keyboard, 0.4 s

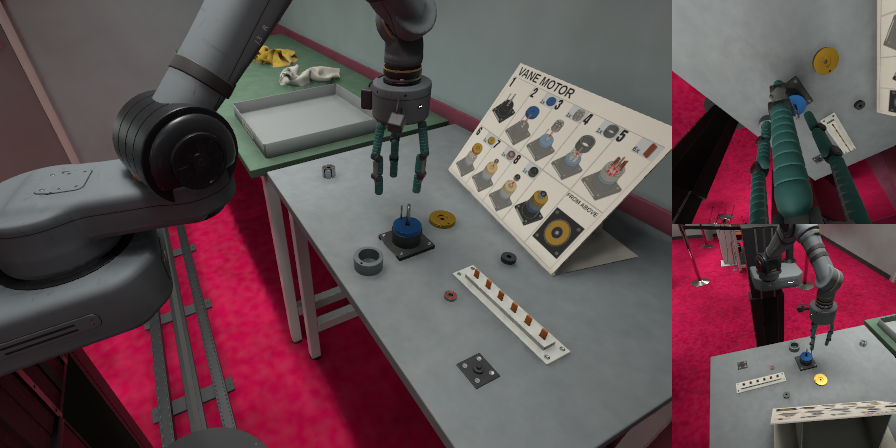R 102 406 675, 0 100 0, 86 0 51, 69. Base. Camera 535, -3 60 80, 100 5 0

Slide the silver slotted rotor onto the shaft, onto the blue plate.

> a49 f5 w91 e3
